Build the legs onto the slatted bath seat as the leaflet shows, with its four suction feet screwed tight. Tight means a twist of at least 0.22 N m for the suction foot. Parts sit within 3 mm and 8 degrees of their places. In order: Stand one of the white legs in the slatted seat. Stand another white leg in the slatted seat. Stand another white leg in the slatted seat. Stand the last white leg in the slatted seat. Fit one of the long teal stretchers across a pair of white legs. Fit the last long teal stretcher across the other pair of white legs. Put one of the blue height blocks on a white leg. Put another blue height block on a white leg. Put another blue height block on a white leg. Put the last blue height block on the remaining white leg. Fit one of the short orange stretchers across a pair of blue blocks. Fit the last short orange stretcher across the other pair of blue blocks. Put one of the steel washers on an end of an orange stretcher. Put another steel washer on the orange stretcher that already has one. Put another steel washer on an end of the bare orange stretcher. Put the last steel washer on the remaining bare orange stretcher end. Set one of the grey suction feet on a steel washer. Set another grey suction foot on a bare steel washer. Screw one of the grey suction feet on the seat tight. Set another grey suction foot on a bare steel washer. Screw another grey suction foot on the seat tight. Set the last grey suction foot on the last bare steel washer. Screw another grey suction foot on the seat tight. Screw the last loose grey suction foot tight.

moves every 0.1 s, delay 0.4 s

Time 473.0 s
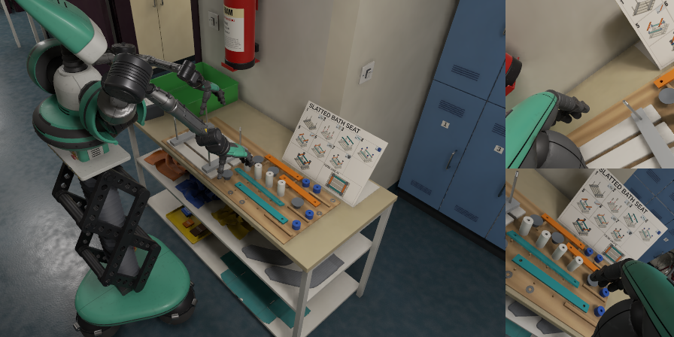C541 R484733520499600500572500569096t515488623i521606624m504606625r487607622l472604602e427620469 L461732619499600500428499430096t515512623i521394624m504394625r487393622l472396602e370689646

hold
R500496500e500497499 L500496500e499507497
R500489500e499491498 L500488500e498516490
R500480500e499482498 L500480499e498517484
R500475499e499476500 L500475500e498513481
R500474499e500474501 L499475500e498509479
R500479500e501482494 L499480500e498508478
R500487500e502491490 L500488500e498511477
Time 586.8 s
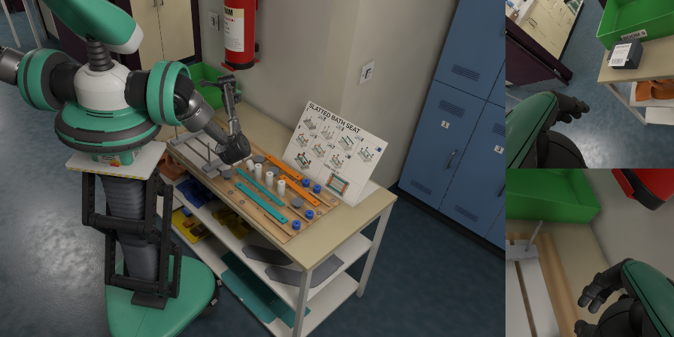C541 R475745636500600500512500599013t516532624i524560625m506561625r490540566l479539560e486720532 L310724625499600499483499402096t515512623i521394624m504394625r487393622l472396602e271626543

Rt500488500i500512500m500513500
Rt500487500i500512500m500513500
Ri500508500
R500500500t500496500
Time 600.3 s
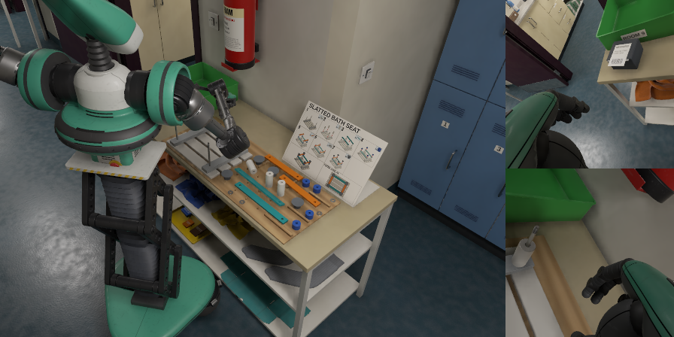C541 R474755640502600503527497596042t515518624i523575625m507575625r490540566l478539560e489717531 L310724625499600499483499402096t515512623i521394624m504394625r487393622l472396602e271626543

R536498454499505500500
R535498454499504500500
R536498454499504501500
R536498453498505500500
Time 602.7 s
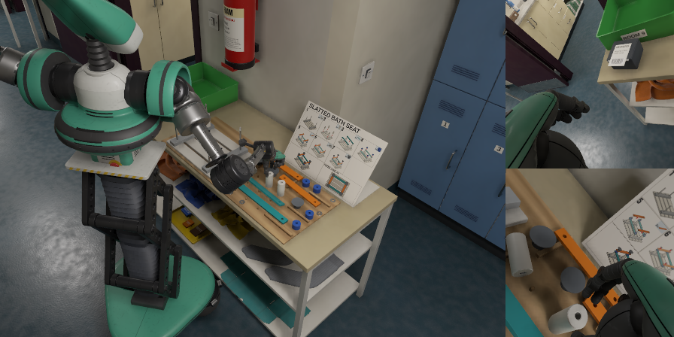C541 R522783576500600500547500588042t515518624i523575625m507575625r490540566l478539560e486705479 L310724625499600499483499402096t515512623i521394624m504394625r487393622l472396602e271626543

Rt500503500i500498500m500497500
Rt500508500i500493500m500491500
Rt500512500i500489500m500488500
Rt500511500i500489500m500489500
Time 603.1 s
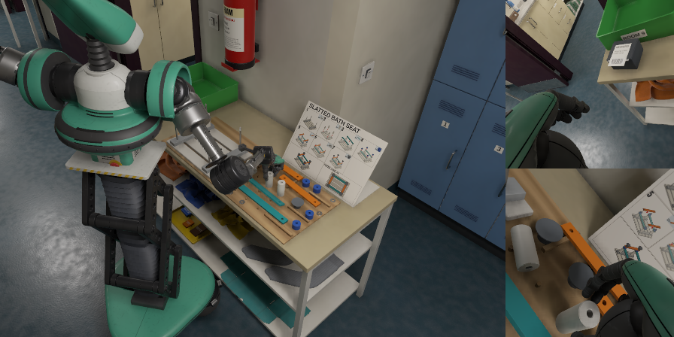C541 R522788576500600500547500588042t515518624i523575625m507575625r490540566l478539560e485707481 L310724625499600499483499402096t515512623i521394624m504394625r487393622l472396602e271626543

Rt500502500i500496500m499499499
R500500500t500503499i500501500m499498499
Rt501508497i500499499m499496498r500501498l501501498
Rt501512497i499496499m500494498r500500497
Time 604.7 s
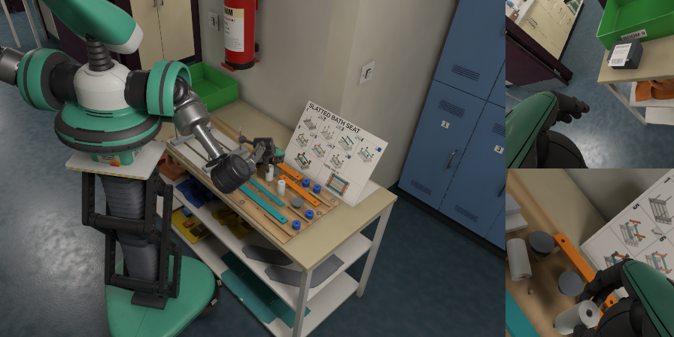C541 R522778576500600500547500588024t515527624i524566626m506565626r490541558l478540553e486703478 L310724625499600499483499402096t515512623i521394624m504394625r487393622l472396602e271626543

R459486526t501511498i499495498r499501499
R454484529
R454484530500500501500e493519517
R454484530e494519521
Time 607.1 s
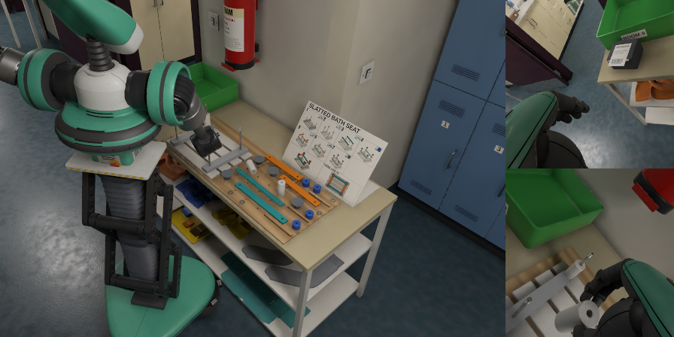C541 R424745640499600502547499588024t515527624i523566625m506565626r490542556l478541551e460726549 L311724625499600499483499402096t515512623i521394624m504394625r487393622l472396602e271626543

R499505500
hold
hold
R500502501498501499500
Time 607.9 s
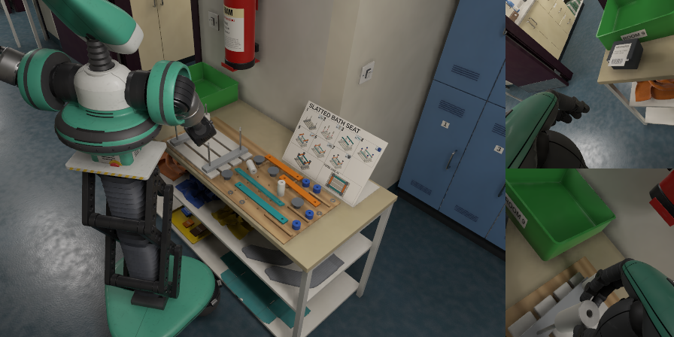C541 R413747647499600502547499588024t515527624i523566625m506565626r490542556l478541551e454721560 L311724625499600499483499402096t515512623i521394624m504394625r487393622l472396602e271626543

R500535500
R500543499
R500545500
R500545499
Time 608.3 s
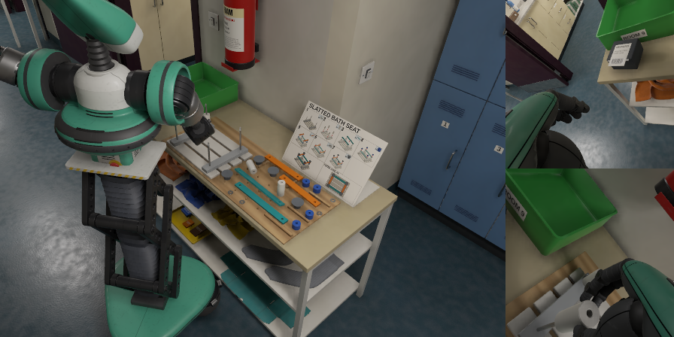C541 R413751648501600498548501588024t515527624i523566625m506565626r490542556l478541551e453721561 L310724625499600499483499402096t515512623i521394624m504394625r487393622l472396602e271626543

R500542500e498503496
R501531499
R501518500
R500508499
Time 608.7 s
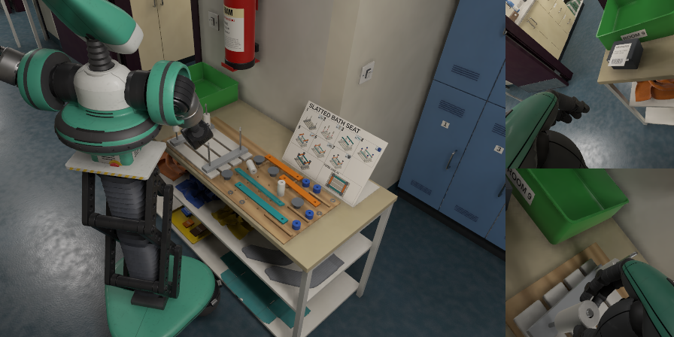C541 R413771648501600498548502588024t515527624i523566625m506565626r490542556l478541551e451723557 L310724625499600499483499402096t515512623i521394624m504394625r487393622l472396602e271626543

hold
hold
hold
Rt501506499i500497500m500497499
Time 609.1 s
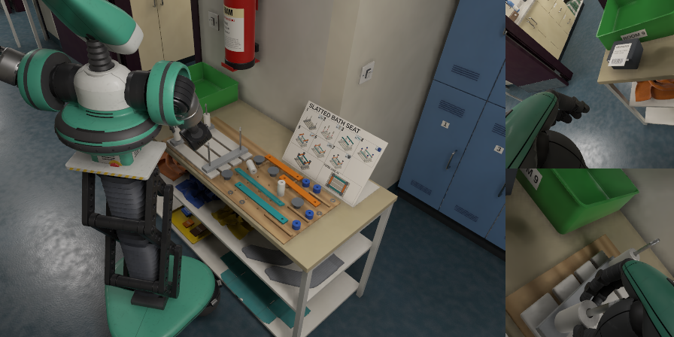C541 R413780648501600498548502588024t515527624i523566625m506565626r490542556l478541551e450724557 L310724625499600499483499401096t515512623i521394624m504394625r487393622l472396602e271626543

Rt500499500i500499500m500499500
Ri500501500m500501500
Rt500498500i500502500m500502500
R500500500t500498500i500502500m500502500
Rt500497500i500503500m500503500
Rt500493500i500507500m500508500r500500503l500500502
Rt500494500i500506500r500499504l500499503
Rt500496500r500498507l501498506
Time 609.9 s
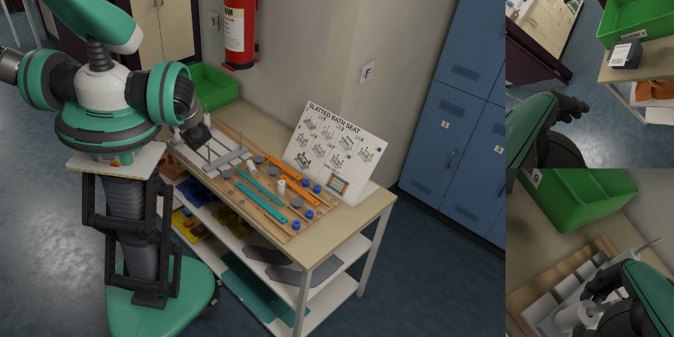C541 R413780648501600498548501588028t515525625i524568625m506567626r490542556l478541551e450724556 L310724625499600499483499402096t515512623i521394624m504394625r487393622l472396602e271626543

Rt500499500
Rr500500504l500500503
Rr500500502l500500502
Rr500500502
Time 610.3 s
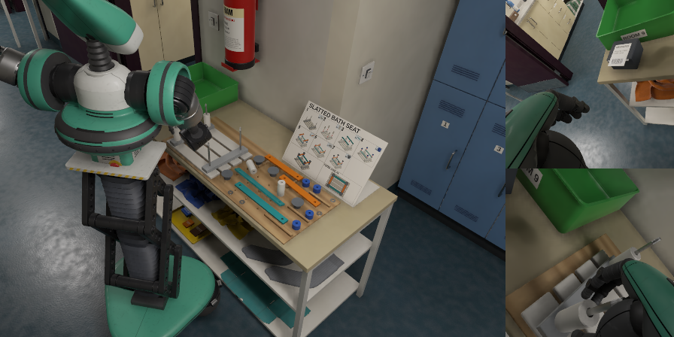C541 R413780648501600498548501588041t515519625i524575625m506575626r490541559l478541553e450724556 L310724625499600499483499402096t515512623i521394624m504394625r487393622l472396602e271626543

hold
R500494500r500500501l501500501
R500483500r500500501
R501469500
R500455500
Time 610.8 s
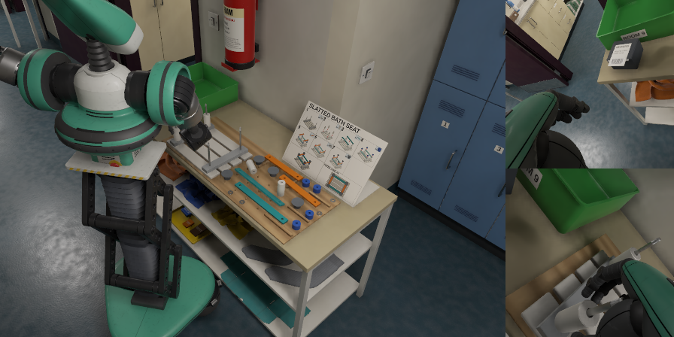C541 R413780648501600498548501588042t515518625i524575625m506575626r490540565l478539558e450724556 L310724625499600499483499402096t515512623i521394624m504394625r487393622l472396602e271626543

R505449497
R514450491500501500500e516497501
R526463483500503500500
R538481475500505500500
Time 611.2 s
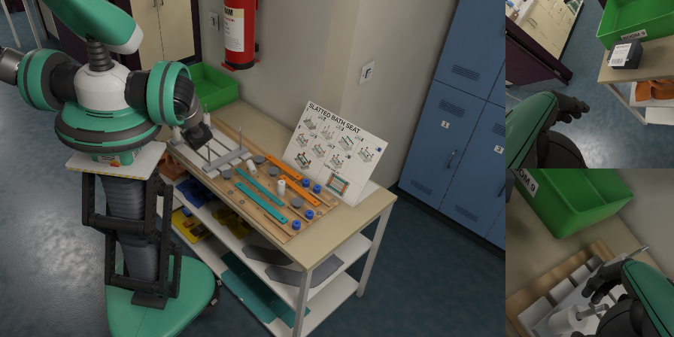C541 R413771648501600498548501588042t515518625i524575625m506575626r490540566l479539559e451724556 L310724625499600499483499402096t515512623i521394624m504394625r487393622l472396602e271626543

R545498469499506499500
R547507468499506499500
R547510468499506500500
R547512468500506500500e535498462
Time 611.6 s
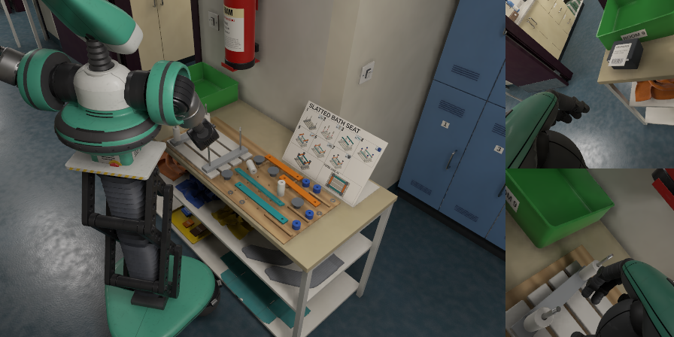C541 R422753641500600499551500586042t515518625i524575625m506575626r490540566l479539559e460724553 L310724625499600499483499402096t515512623i521394624m504394625r487393622l472396602e271626543

R547511468500506500500
R547511468500506500500
R547511468500506500500
R547511468499505499500
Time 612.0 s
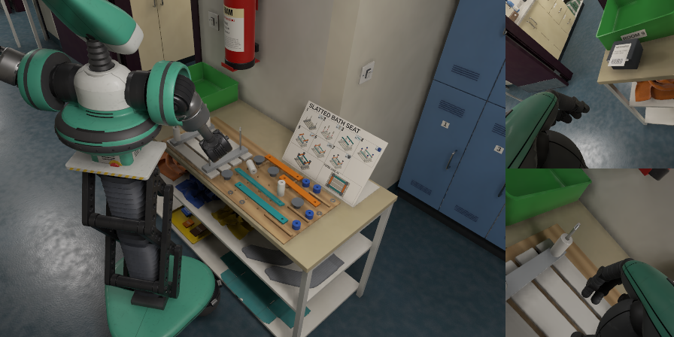C541 R439756630500600499557501582042t515518625i524575625m506575626r490540566l479539559e470726542 L311724625499600499483499402096t515512623i521394624m504394625r487393622l472396602e271626543

R546511469499505499500
R546511469500506500500e528476463
R546511468500506500500
R547510468500506500500
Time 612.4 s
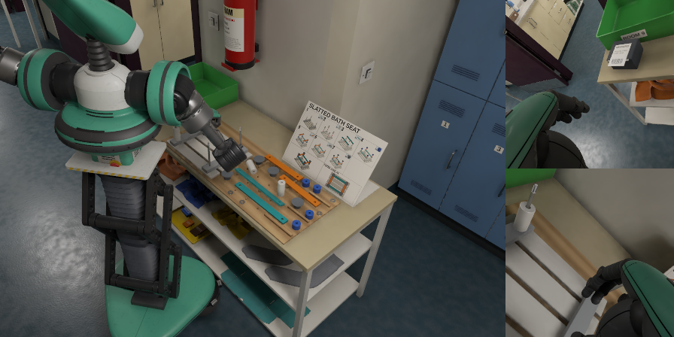C541 R458761616500600500564500577042t515518625i524575625m506575626r490540566l479539559e483722525 L310724625499600499483499402096t515512623i521394624m504394625r487393622l472396602e271626543

R547510468500506499500
R547510469500506499500
R546510468500506500500
R546510468500506500500e514465475
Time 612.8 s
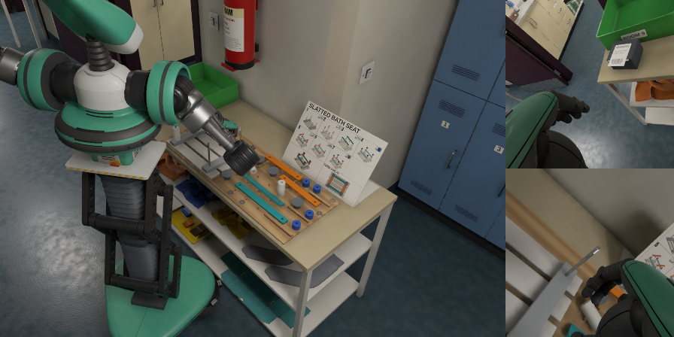C541 R476765603500600499569500572042t515518625i524575625m506575626r490540566l479539559e494713509 L310724625499600499483499402096t515512623i521394624m504394625r487393622l472396602e271626543

R546510468500506499500
R547511468500506499500
R547511468500506500500
R546511468500506500500
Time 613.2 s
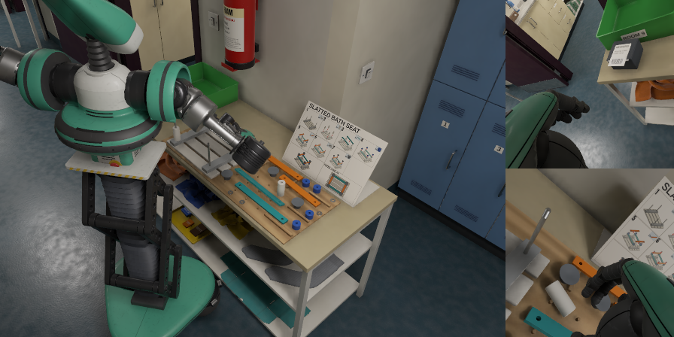C541 R497770588500600500576500565042t515518625i524575625m506575626r490540566l479539559e503696494 L310724625499600499483499402096t515512623i521394624m504394625r487393622l472396602e271626543

R546510468500506499500e484500475
R545510468500506499500e475512474
R540509471500505499500e474517478
R531508477500504500500e479516486
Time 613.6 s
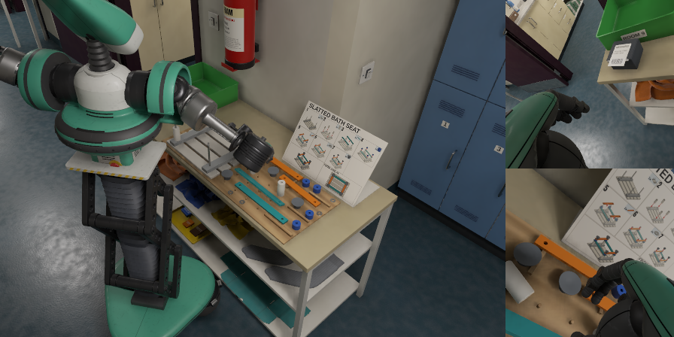C541 R514774577500600500580500560042t515518625i524575625m506575626r490540566l479539559e503689486 L311724625499600499483499402096t515512623i521394624m504394625r487393622l472396602e271626543

R520505486e487511493
R509502494
hold
hold
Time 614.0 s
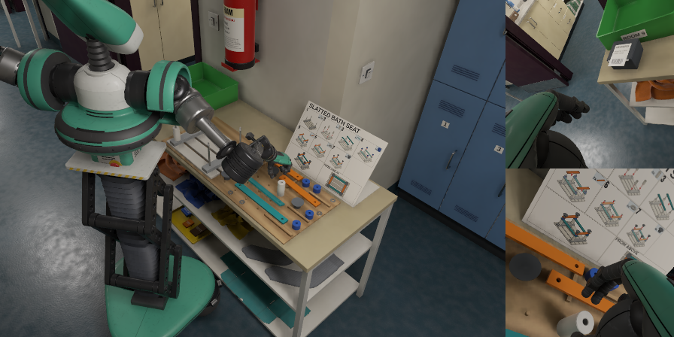C541 R531778565501600500584499554042t515518625i524575625m506575626r490540566l479539559e495692477 L310724625499600499483499401096t515512623i521394624m504394625r487393622l472396602e271626543

hold
R498510501
R496521502
R497524502
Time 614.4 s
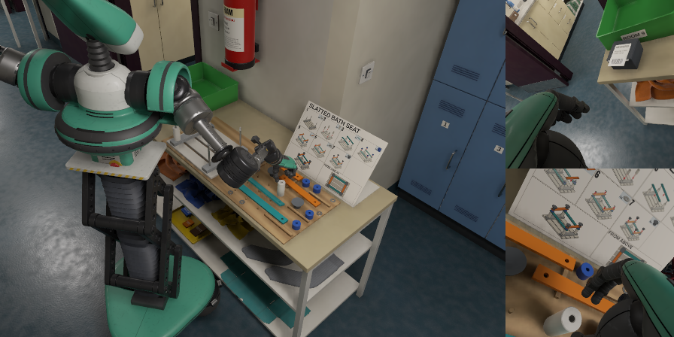C541 R535779562500600500585500553042t515518625i524575625m506575626r490540566l479539559e491694475 L311724625499600499483499402096t515512623i521394624m504394625r487393622l472396602e271626543

R499519501
R500511500
hold
hold
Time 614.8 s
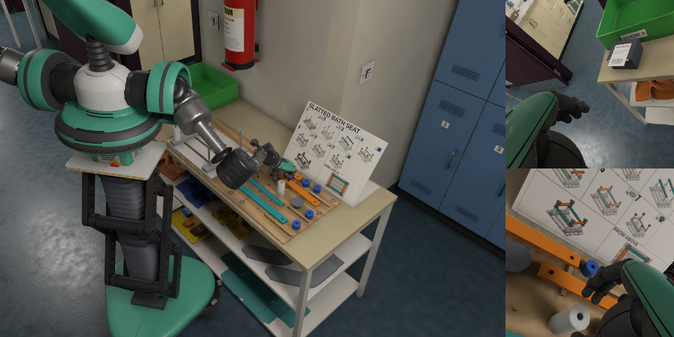C541 R534785563500600500585500553042t515518625i524575625m506575626r490540566l479539559e490698477 L310724625499600499483499402096t515512623i521394624m504394625r487393622l472396602e271626543

Rt500503500i500498500m500496500
R500500500t500509500i500492500m500491500
Rt500512500i500488500m500487500
Rt500512500i500488500m500494499
Rt500500499i500495500
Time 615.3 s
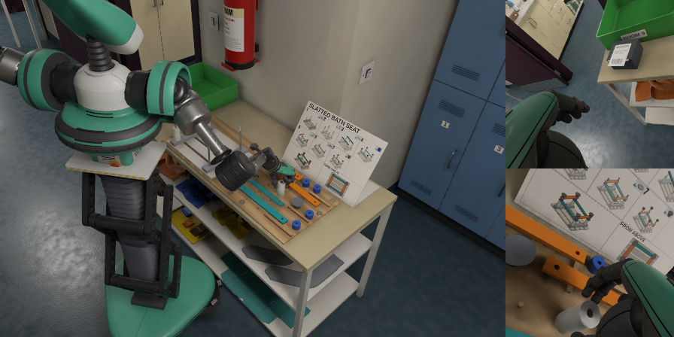C541 R534788563500600500585500553042t515518625i524575625m506575626r490540566l479539559e489700478 L310724625499600499483499402096t515512623i521394624m504394625r487393622l472396602e271626543

Rt500504499i500500499m500496499
Rt501508498i499498499m500494499r500500499l500500499
Rt501514497i499496499m500493498r500500497l500500497
R500498500i499495499
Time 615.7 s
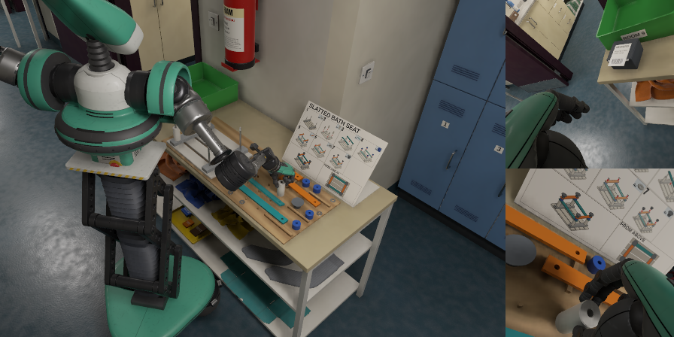C541 R534788563500600500585500553025t515526625i524565626m506566626r490540566l479539559e489700478 L310724625499600499483499402096t515512623i521394624m504394625r487393622l472396602e271626543

R500491500t501514496i499494498m500492497r500500497
R500483500r500500497l501501498e504489495
R500476500t501513497l501501498e506485494
R500475500i499495499r500500497l501501498e505486494
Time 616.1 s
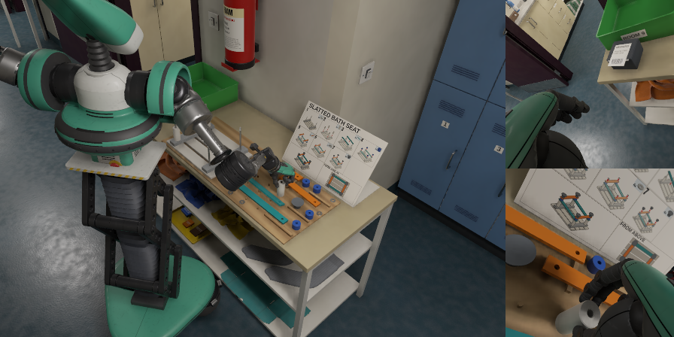C541 R534788563500600500585500553024t515526625i524565625m506565626r490540564l479540557e489700478 L310724625499600499483499402096t515512623i521394624m504394625r487393622l472396602e271626543

R500484500r500501497l500500498e503491496
hold
R500499500r500501497l500500498
hold
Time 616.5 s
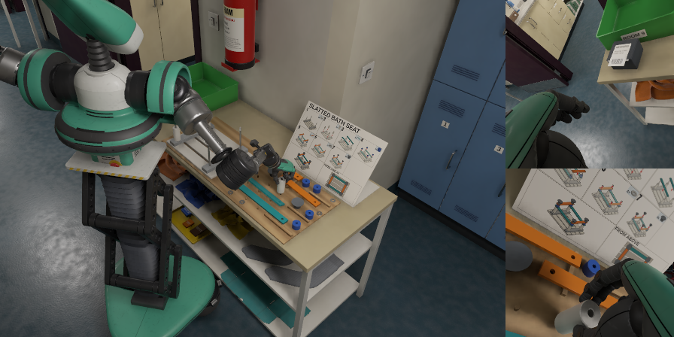C541 R534782563501600500585499553023t515526624i524565625m507565626r490540561l479540555e491696476 L311724625499600499483499402096t515512623i521394624m504394625r487393622l472396602e271626543

R499499502
R494495508r500501499l500501499
R488489517500499500500
R481483528500498500500
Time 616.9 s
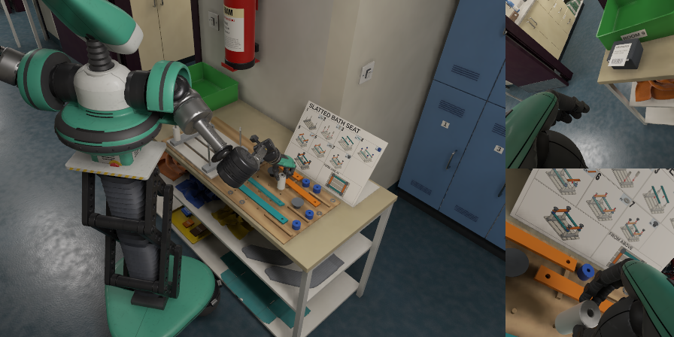C541 R534778563500600500585500553024t515526625i524565625m507565626r490541557l478541552e491694475 L310724625499600499483499402096t515512623i521394624m504394625r487393622l472396602e271626543

R475479537500497500500
R472477542500497500500e514505523
R472476542500497500500e516504528
R472476542500497500500e516505531
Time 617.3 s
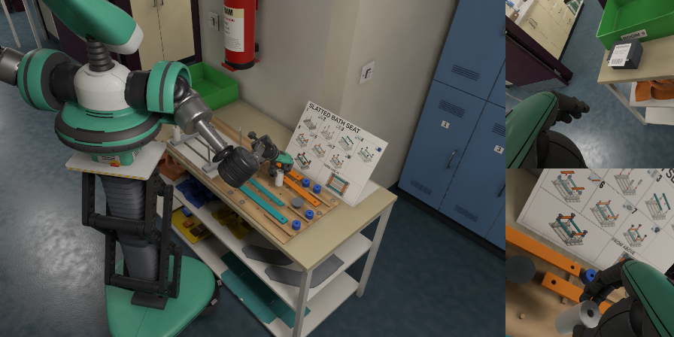C541 R529774569500600500584499554024t515526625i524565625m507565626r490542556l478542551e492695477 L310724625499600499483499402096t515512623i521394624m504394625r487393622l472396602e271626543

R471476542500496500500e514507533
R471476542500496500500e512508536
R471475542500497500500e509510539
R471476542500497500500
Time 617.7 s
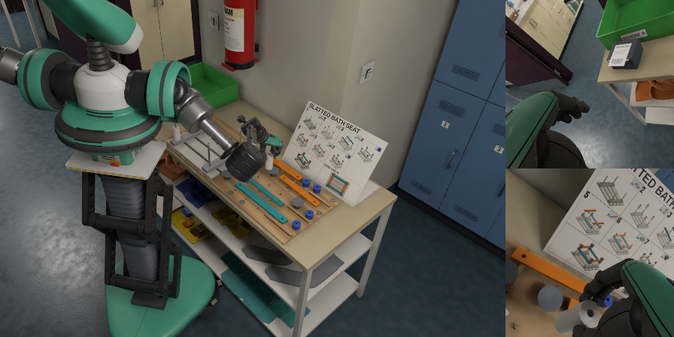C541 R518765586501600500582499557024t515526625i524565625m507565626r490542556l478542551e498698488 L310724625499600499483499402096t515512623i521394624m504394625r487393622l472396602e271626543

R471476542500497500500
R471476542501496500500
R471476542501496500500
R471477542500496500500
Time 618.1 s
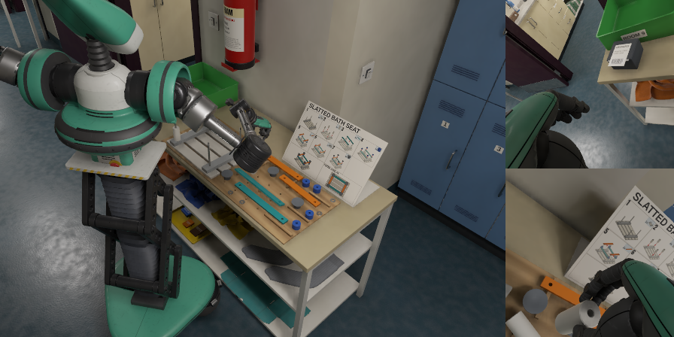C541 R508756601502600500580499561024t515526625i524565625m507565626r490542556l478542551e502700499 L311724625499600499483499401096t515512623i521394624m504394625r487393622l472396602e271626543

R472480540500497500500
R480495529501498500500
R489509516
R496512505501499501500
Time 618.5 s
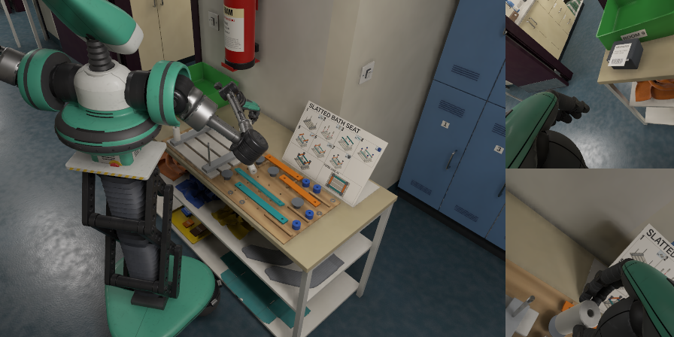C541 R497747618502600500576498564024t515526625i524565625m507565626r490542556l478542551e500708517 L311724625499600499483499402096t515512623i521394624m504394625r487393622l472396602e271626543

R499504501
hold
R500500500500500500500
Rt499513497r500501499
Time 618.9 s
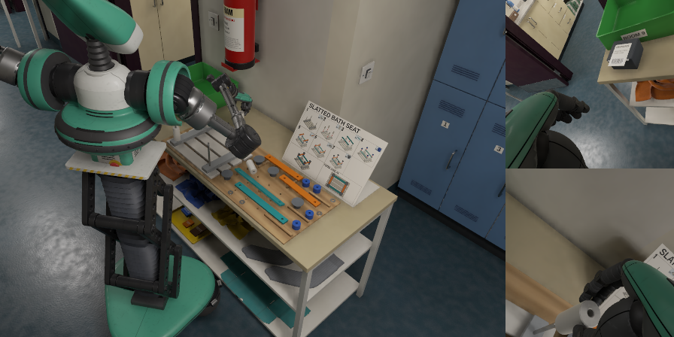C541 R489747629502600500575498566024t515526625i524565625m507565626r490542556l478542551e495713531 L310724625499600499483499402096t515512623i521394624m504394625r487393622l472396602e271626543

R500503500
R501507500
R501511500
R500515500
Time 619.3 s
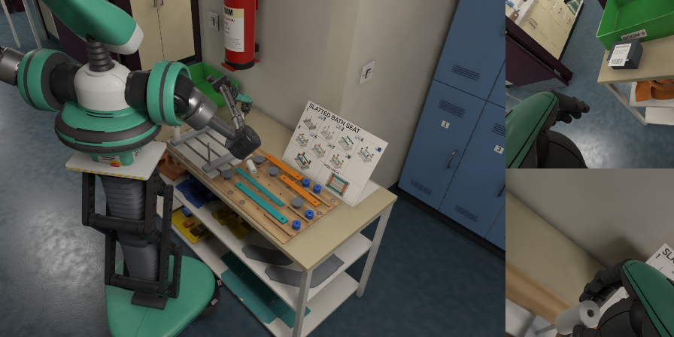C541 R489747629502600501574498567024t515526625i524565625m507565626r490542556l478542551e495713530 L311724625499600499483499401096t515512623i521394624m504394625r487393622l472396602e271626543

R500525500
R500536499
R500543499e493506496
R500544500e492507498
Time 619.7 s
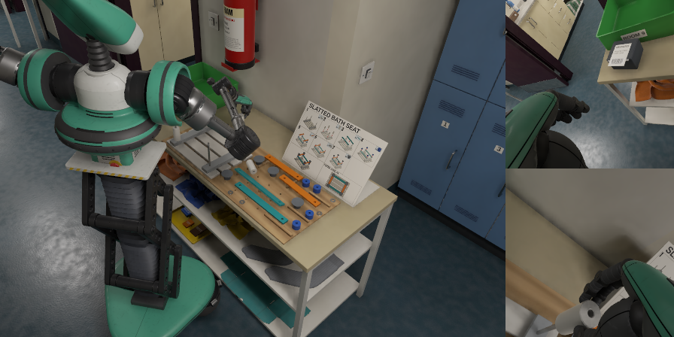C541 R490751629501600501574499567024t514526625i524565625m507565626r490543556l478542551e494713530 L311724625499600499483499402096t515512623i521394624m504394625r487393622l472396602e271626543

R500543500t502513497e491507499
R500539499
R500528499
R500517499
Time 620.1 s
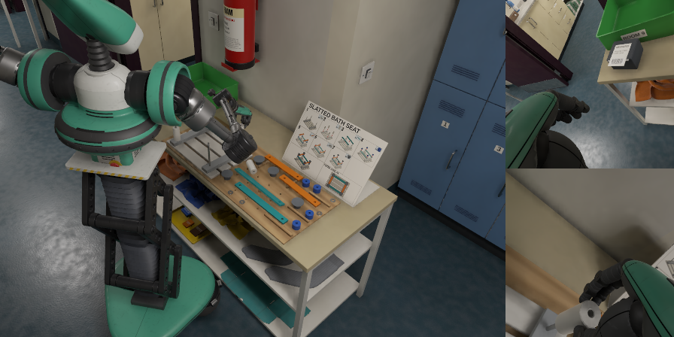C541 R490767629501600500574499567024t514526625i524565625m507565626r490543556l478542551e491716529 L310724625499600499483499402096t515512623i521394624m504394625r487393622l472396602e271626543

R500507500
R500502500
hold
hold
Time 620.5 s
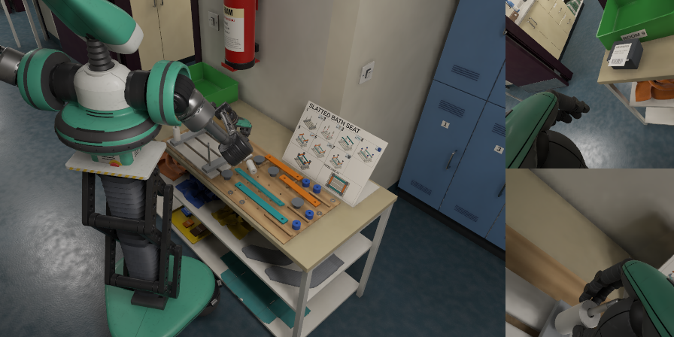C541 R490780629501600500575499567024t516526625i524565625m507565626r490543556l478542551e488719529 L310724625499600499483499402096t515512623i521394624m504394625r487393622l472396602e271626543

Rt500507499i500498500m499496499
Rt500499500i500499500m500499500
Ri500501500m500501500
Rt500499500i500502500m501502500
Rt500498500i500503500m500502500
Rt500497500i500503500m500503500
Rt500493500i500508500m500509500r500499504l500499503
Rt500495500r500499503
Rm500505499r500498507l501498506
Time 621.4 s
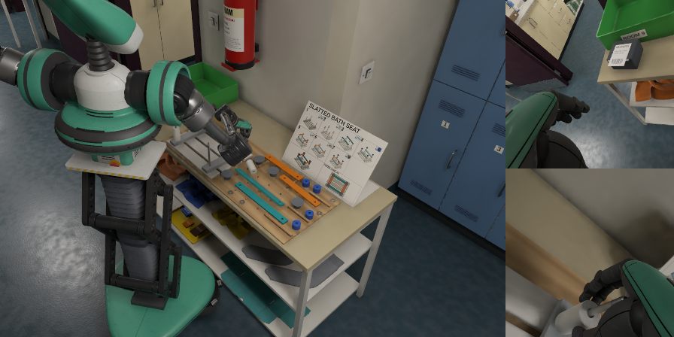C541 R490780629501600501575499567028t515524625i524567626m507567626r490543556l478542551e487719529 L310724625499600499483499402096t515512623i521394624m504394625r487393622l472396602e271626543

Rr500499504
Rl500500503
Rr500500502l500500502
Rl500500502
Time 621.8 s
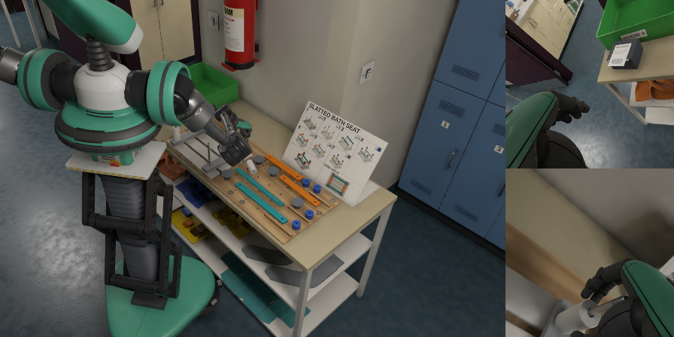C541 R490780629501600501575499567042t515518625i524575626m507576626r490541560l478540555e487719529 L310724625499600499483499402096t515512623i521394624m504394625r487393622l472396602e271626543

Rr500500502
R501494499r500500502
R501484498
R504480492502502501500
R507484485507505504500
R511495478510508506500
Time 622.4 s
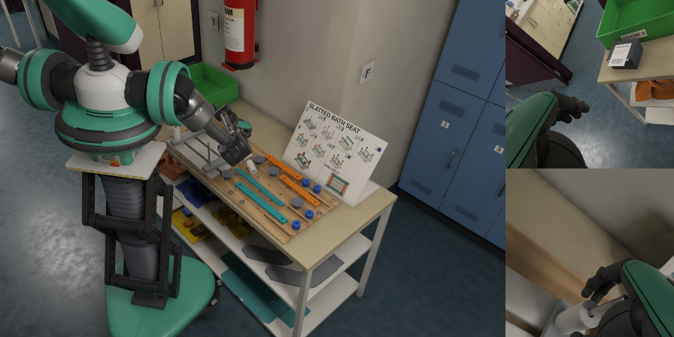C541 R490780629501600501575499567042t515518625i524575626m507575625r490541564l478539559e488719528 L310724625499600499483499402096t515512623i521394624m504394625r487393622l472396602e271626543

R513504474513510508500
R515511471514511509500
R515514470514511509500
R515516470513511508500e498493461
